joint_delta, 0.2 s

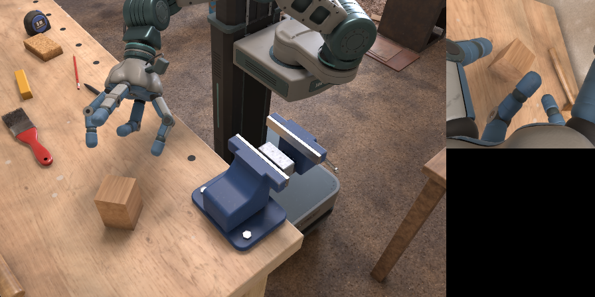R joints 9 110 47 60 -62 28 72, 195 -623 1018, 55 -62 -56, -75 -66 0, 105, tips 0 -62 157, 126 0 136, 0 62 157, 20 0 130. Torso joints 538. Camera 705 -791 1549, -53 42 -74, 63 78 0

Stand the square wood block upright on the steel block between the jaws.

R498502501501502498499499t500500500i499500501m500501500r502500494
